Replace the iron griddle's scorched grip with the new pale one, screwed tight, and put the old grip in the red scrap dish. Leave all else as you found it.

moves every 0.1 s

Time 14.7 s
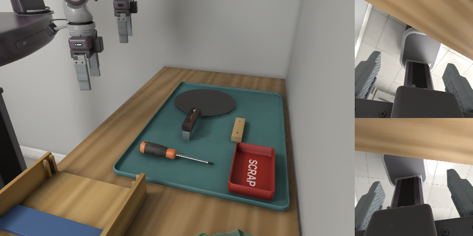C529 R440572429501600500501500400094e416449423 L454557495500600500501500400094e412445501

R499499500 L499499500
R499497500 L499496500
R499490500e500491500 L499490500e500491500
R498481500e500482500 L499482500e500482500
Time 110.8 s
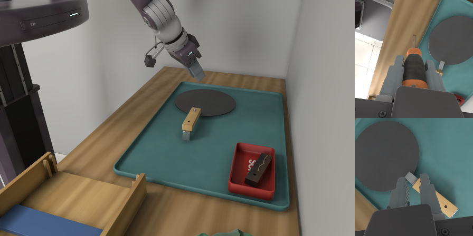C529 R517571440548581535550507414020e440475416 L480531496500600500600500491030e432425500

R498499508 L495499506 B501499492
R498499505501498500500 L496499503500499500500 B501500494
R498499503e505498501 L497498502e500501501 B501500496
L498498502 B500500498
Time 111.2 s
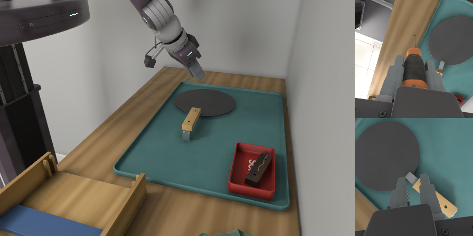C529 R517571440548580535551508414020e441475415 L480531496500600500600501491030e432425499

hold
R498499500 L498499500
hold
hold
hold
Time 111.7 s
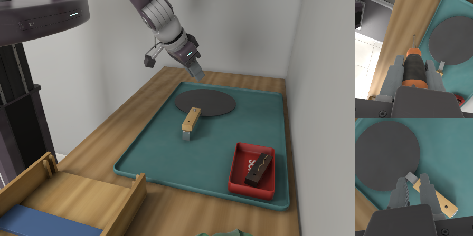C529 R517571440548580535551508414020e441475416 L480531496500600500600500491030e432425499

R494498492499497500532
R489497482497492501500
R483495471496487501500
R477494462495484501500 L499499498
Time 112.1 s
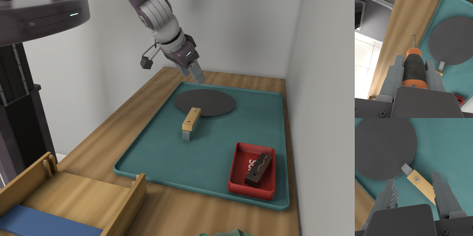C529 R513570433543582537560505420052e440472411 L480531497500600500600500491030e432425499

R474493456495481501500 L502502492500499500500
R473493454495480502500 L507505485500497500500
R473494454495479502500 L514510475500495499500
R473493454496479501500 L519514468500493499500
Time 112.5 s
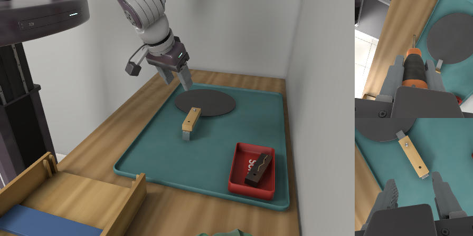C529 R501567414530586542581501441052e437468399 L484534490500600500600501495030e437427497

R474493455497480501500 L522516463500492500500
R475494459498481501500 L523517460499492499500
R480495468499485501500 L523517460499492499500
R486496478499489501500 L523517460499492499500
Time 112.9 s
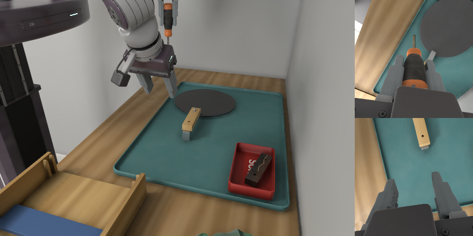C529 R491565396517587546594500465052e434467389 L494542473499600501600501508030e449434488

R492498490 L523517460499491499500
R497499498 L524517461499491499500
L524518461499492499500
L524518461499492499500
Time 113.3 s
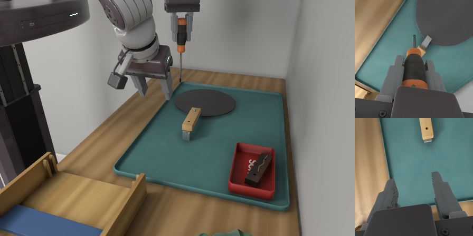C529 R489565393514588546595500470052e434467387 L504550455499600501598501520030e459445477

L522516462499492499500
L520514465499492499500
L516511473499494499500
L511508483499496499500
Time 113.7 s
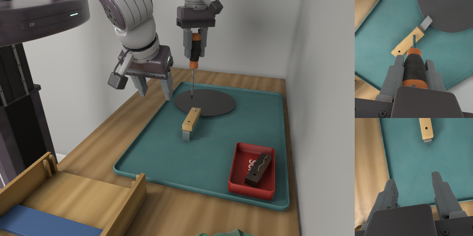C529 R489565393514588546595501470052e434467387 L513557440499600501595501531030e466457468

L505503492
hold
hold
L499499501
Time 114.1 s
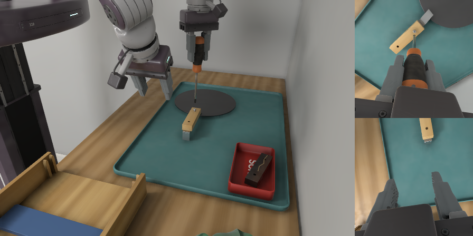C529 R489565393514588546595501470052e434467387 L514558437500600500595500533030e467459466

hold
hold
L500499501
hold
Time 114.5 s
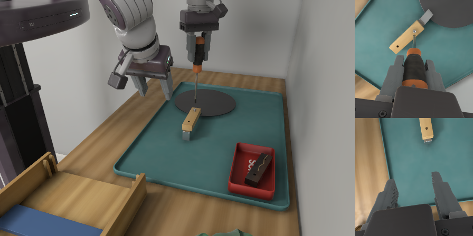C529 R489565393514588546595501470052e434467387 L514558437500600500595500533030e467459466

hold
hold
L498502502500513500500
L497506503500526500500
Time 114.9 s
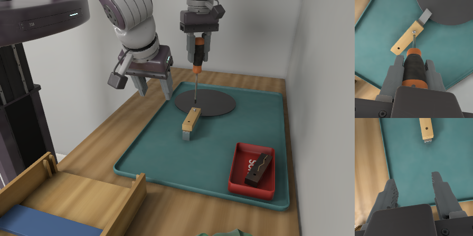C529 R489565393514588546595501470052e434467387 L514559438500600500598500519030e467459466

L497507503500530500500
L498506501500530500500
L498506501500530500500
L498505501500528500500
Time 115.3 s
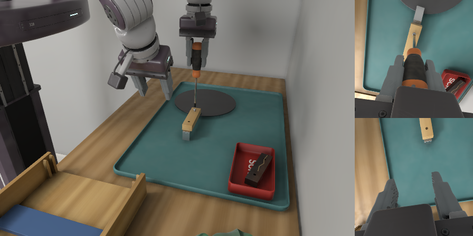C529 R489565393514588546595501470052e434467387 L514562438500600500596500474030e468461466

L498506501500517500500
L498506501500507499500
L499504501500508499500
L499502501500516500500
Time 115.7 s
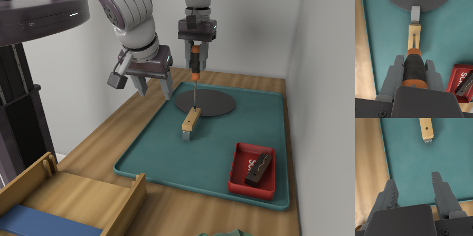C529 R489565393514588546595501470052e434467387 L514564438500600500590500456030e468462466

L498502501500530500500
L498502502500542500500
L498503502500550500500
L498503502500554500500
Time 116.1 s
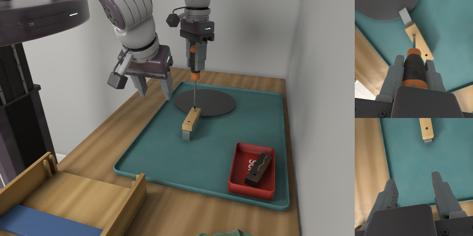C529 R489565393514588546595501470052e434467387 L513564438500600500544500410030e468462466

L498503502500555500500
L498503503500555500500
L499503503500556500500
L499503503501555500500
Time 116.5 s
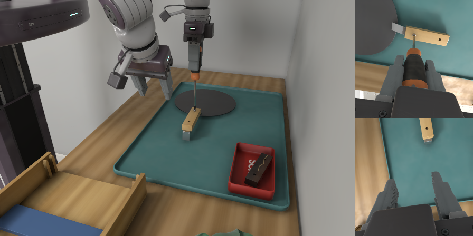C529 R489565393514588546595501470052e434467387 L513564439500600499462499408030e468462466

L499503502501555500500
L499503503501556500500
L500503503501556500500
L500503503501556500500
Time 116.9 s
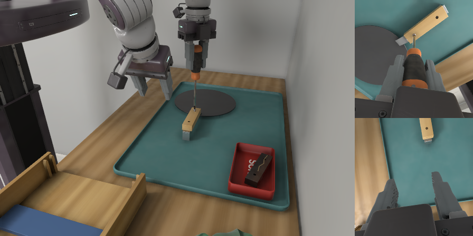C529 R489565393514588546595501470052e434467387 L514564439500600499405499468030e468462467

L500503502501556500500
L500503502501555500500
L500503502500555499500
L500503502500554499500
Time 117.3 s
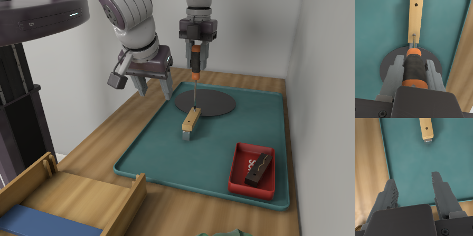C529 R489565393514588546595501470052e434467387 L514564440500600499413500550030e469462467

L500503501501546499500
L500502501501533500500
L500499501501513500500
L499496502501496499500
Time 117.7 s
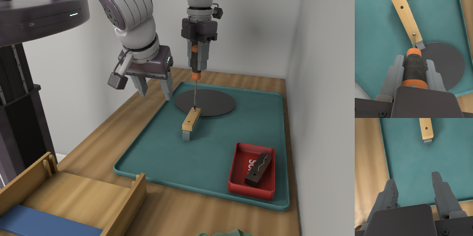C529 R489565393514588546595501470052e434467387 L515564439499600500437500577030e469463467

L498492502500484499500
L498490502500476500500
L497490501500463500500
L497492500500451500500
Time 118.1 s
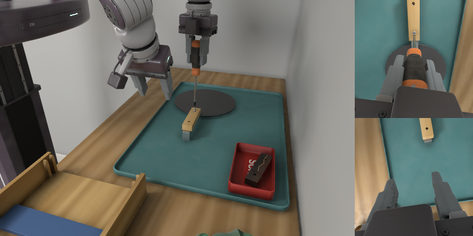C529 R489565394514588546595501470052e434467387 L514560440500600500409500540030e468460467

L498495500500446501500
L498497500500445501500
L498499500500445500500
L497499500500445500500
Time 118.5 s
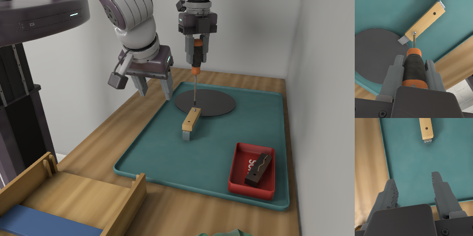C529 R489565393514588546595501470052e434467387 L513560439500600500409500459030e467459467

L497499500500445500500
L498499500500445500500
L499499499500445500500
L499499499500445500500
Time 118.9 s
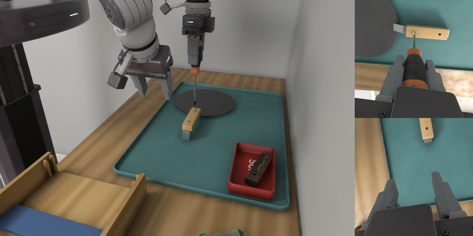C529 R489565393514588546595501470052e434467387 L513560439500600500470500405030e467459467

L499499499500445500500
L499499499500445500500
L499499500500445499500
L500499500499444499500
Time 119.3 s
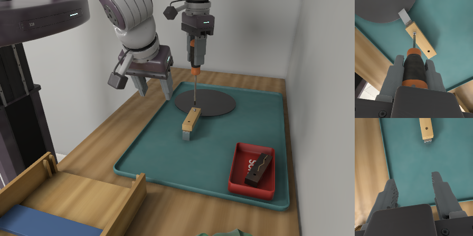C529 R489565393514588546595501470052e434467387 L513560438500600500552500415030e467459466

L500499500499445500500
L501499500500445500500
L501499500500445500500
L500499500500444500500
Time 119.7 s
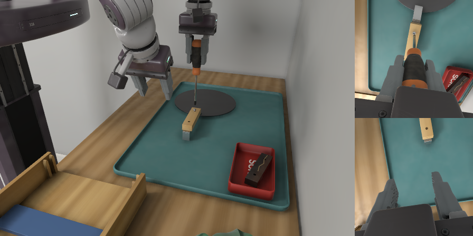C529 R489565393514588546595501470052e434467387 L514560438500600500598500483030e467460466

L500499501500444500500
L500499502500447499500
L501498502500453499500
L500498502500462500500
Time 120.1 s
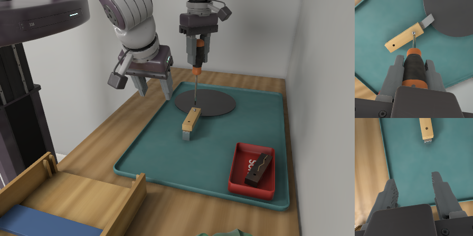C529 R489565393514588546595501470052e434467387 L515560438500600500583500555030e467460466

L499499501500478500500
hold
hold
L499499501500500500500
L499500501
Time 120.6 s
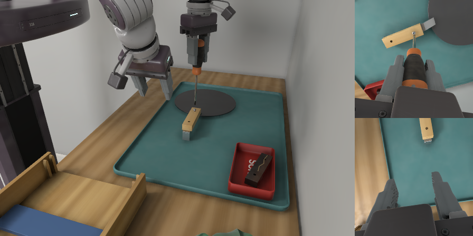C529 R489565393514588546595501470052e434467387 L514560438500600500576500565030e467460466

L499504501500503500500
L498508500500506500500
L498509500500505500500
L499509501500503500500
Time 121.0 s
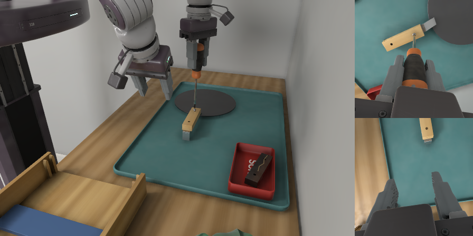C529 R489565393514588546595501470052e434467387 L514563438500600500579500561030e468462466

L499506501499508500500
L498502501500516500500
L498503500500529500500
L498503500500542500500
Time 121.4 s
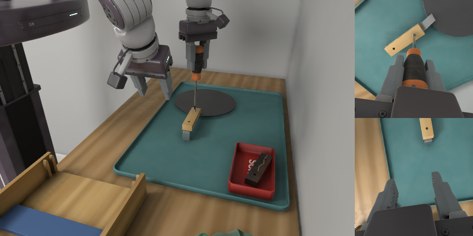C529 R489565393514588546595500470052e434467387 L514564438500600500592500538030e469463465

L498503501500550500500
L498503501500553500500
L498503501500554500500
L497503502500555500500
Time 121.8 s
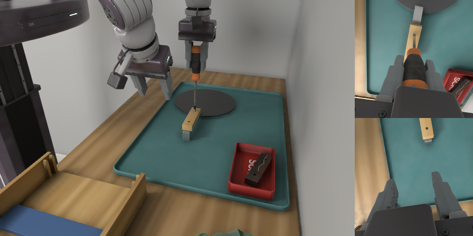C529 R489565393514588546595501470052e434467387 L514564438500600500592500462030e468463465

L497503502500556500500
L498503502500556500500
L498503502500555500500
L498503502500555500500
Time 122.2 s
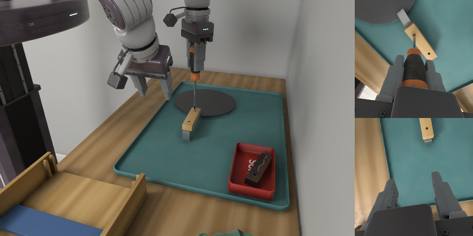C529 R489565393514588546595501470052e434467387 L513564438500600500533500406030e468462466

L499503502500555500500
L499503502500555500500
L499503502500555500500
L499503502500555500500
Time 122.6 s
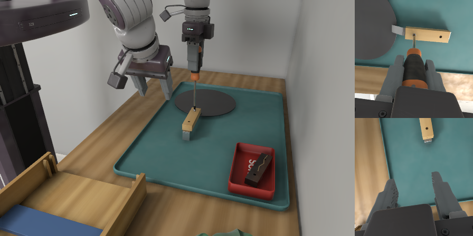C529 R489565394514588546595501470052e434467387 L513564439500600500461500408030e468462466

L500503502500555500500
L500503502500556500500
L500503502500556500500
L500503502500555499500
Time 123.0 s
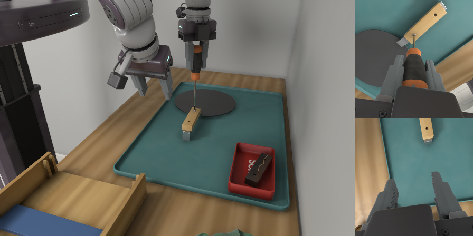C529 R489565393514588546595501470052e434467387 L514564439500600500402499478030e468462466

L500503501500555499500
L500503501501555499500
L500503500501555500500
L500503500500554500500
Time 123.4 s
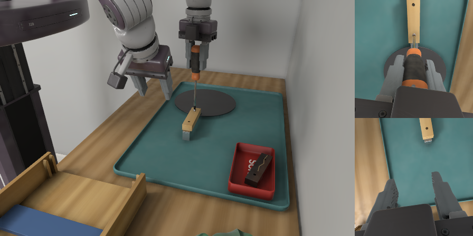C529 R489565393514588546595501470052e434467387 L514564439500600500418500557030e469463466

L500503501500545500500
L499503501500533499500
L499500501500514499500
L499496501500496500500
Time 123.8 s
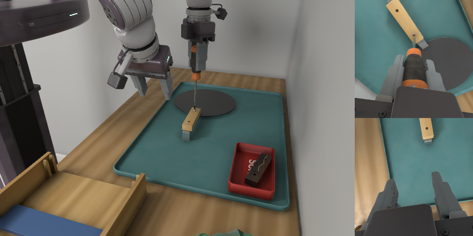C529 R489565393514588546595501470052e434467387 L514564439500600500454500589030e469463466

L499493501500484500500
L498490501500476500500
L497490501500463500500
L498491501500452500500
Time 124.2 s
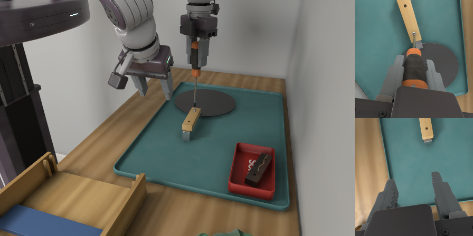C529 R489565393514588546595501470052e434467387 L514561439500600500423500564030e468460467

L498495501500447500500
L498498501500445500500
L498499501500445500500
L497499500500445500500
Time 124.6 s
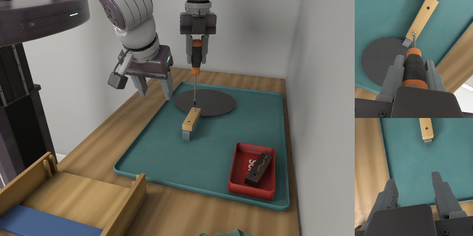C529 R489565393514588546595501470052e434467387 L514560439500600500401500487030e467459467

L497499500500445500500
L498499500500445500500
L498499500499444500500
L498499499499445500500
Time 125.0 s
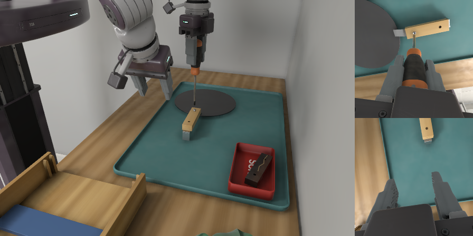C529 R489565393514588546595501470052e434467387 L513560439500600500436500423030e467459467

L499499499500445500500
L499499499500445500500
L499498499500445500500
L500498500500445500500
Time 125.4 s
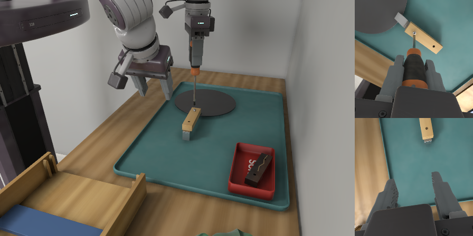C529 R489565393514588546595501470052e434467387 L513560438500600500525500403030e467459466

L500499500500445500500
L500499500500445499500
L500499500500445499500
L500499500499445500500
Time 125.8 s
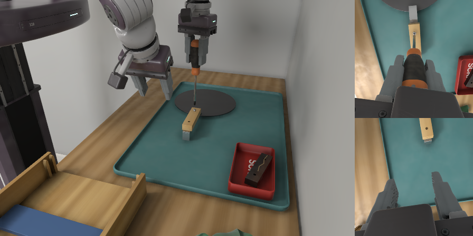C529 R489565393514588546595501470052e434467387 L513560438500600500589500455030e467460466

L501499501499445500500
L501499501500446500500
L500499501500452500500
L500499501500462500500
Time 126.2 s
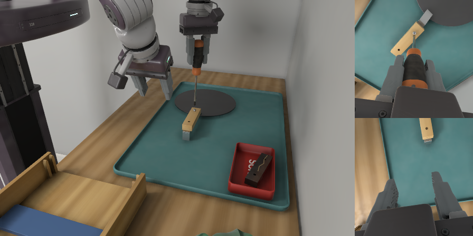C529 R489565393514588546595501470052e434467387 L514560438500600500595500532030e467460466

L499499502500478500500
L499499501
hold
hold
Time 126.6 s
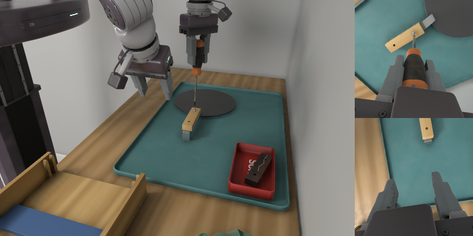C529 R489565393514588546595501470052e434467387 L514560438500600500587500550030e467460466

L499504502500502500500
L499509502500503500500
L499510502
L499508501500502499500
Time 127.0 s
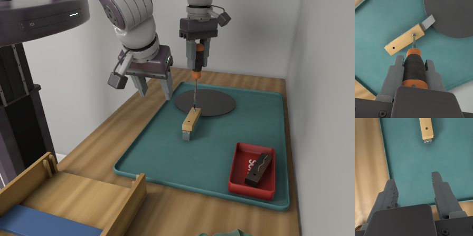C529 R489565393514588546595501470052e434467387 L514563438499600500588501548030e468462466

L499505501500508499500
L498503501500517500500
L498503501500530500500
L498503500500542500500
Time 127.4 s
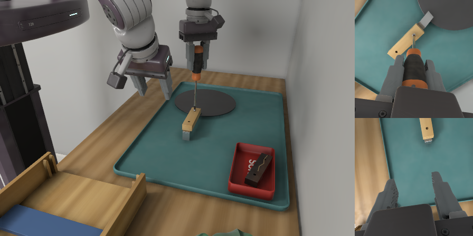C529 R489565393514588546595500470052e434467387 L514564438500600500597500523030e468463466

L498503501500550500500
L498503501500554500500
L498503501500555500500
L498503501500555500500
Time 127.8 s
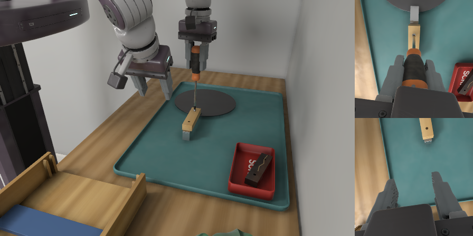C529 R489565393514588546595501470052e434467387 L514564438500600500584500446030e468463466

L498503502500555500500
L498503502500556500500
L498503502500556500500
L498503502500556499500
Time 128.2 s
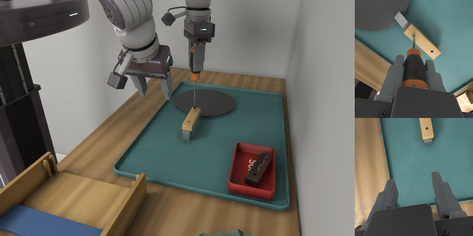C529 R489565393514588546595501470052e434467387 L513564438500600500516500401030e468463466

L498503502500555499500
L498503502501556500500
L499503502501556500500
L499503503500555500500
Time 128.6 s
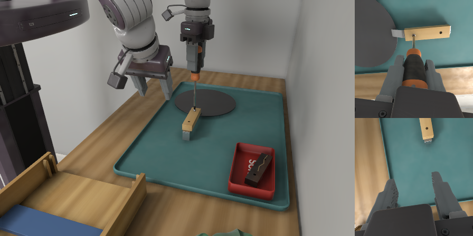C529 R489565393514588546595501470052e434467387 L513564439500600500437500422030e468462466

L499503503500555500500
L499503502501556499500
L500503502501556499500
L500503502501556500500
